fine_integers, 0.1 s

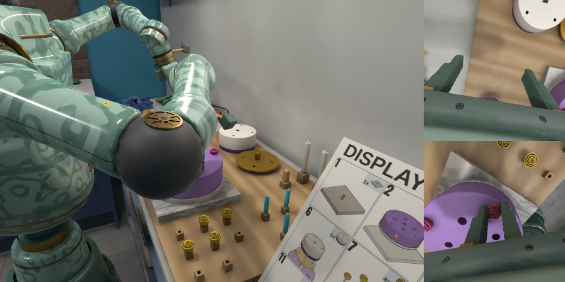R 397 -185 117, 1 0 -100, -63 -77 0, 21. L 447 190 192, 34 3 -94, 9 -100 0, 91. Base. Camera 256 -721 431, 29 87 -40, 95 -32 -1
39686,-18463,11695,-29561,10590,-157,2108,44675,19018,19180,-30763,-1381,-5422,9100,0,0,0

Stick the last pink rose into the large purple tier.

39691,-18457,11636,-29572,10590,-80,4,44683,19020,19169,-30763,-1381,-5421,9100,25,0,1
